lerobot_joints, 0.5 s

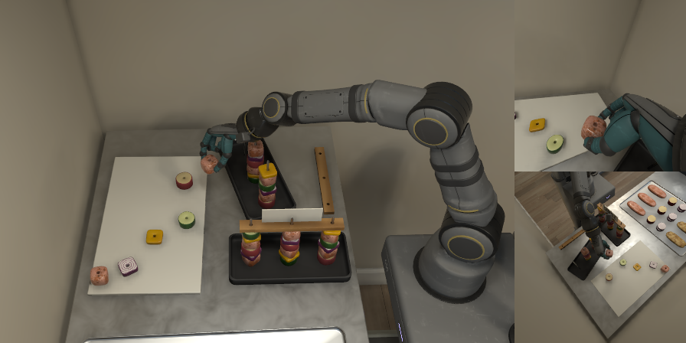R joints 28 20 -4 99 43 21 -8, 557 -220 149, 37 34 -87, 68 -73 0, 18, tips 13 18 104, 13 59 105, 5 38 53. Torso joints 532. Base. Camera 492 614 1055, -3 -66 -75, -100 3 1
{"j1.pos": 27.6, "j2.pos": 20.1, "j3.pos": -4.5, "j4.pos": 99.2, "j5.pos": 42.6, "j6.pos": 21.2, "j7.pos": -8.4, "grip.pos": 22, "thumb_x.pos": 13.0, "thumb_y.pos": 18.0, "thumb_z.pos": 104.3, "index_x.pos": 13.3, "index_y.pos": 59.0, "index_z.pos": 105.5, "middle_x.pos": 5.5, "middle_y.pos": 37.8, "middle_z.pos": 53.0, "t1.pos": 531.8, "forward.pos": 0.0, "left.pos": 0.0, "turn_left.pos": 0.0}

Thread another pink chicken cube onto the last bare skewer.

{"j1.pos": 45.8, "j2.pos": 27.8, "j3.pos": -6.5, "j4.pos": 81.2, "j5.pos": 49.8, "j6.pos": 46.5, "j7.pos": -28.9, "grip.pos": 3, "thumb_x.pos": 13.7, "thumb_y.pos": 31.8, "thumb_z.pos": 101.3, "index_x.pos": 14.7, "index_y.pos": 45.7, "index_z.pos": 102.3, "middle_x.pos": 5.5, "middle_y.pos": 37.8, "middle_z.pos": 52.9, "t1.pos": 532.1, "forward.pos": 0.0, "left.pos": 0.2, "turn_left.pos": 0.0}
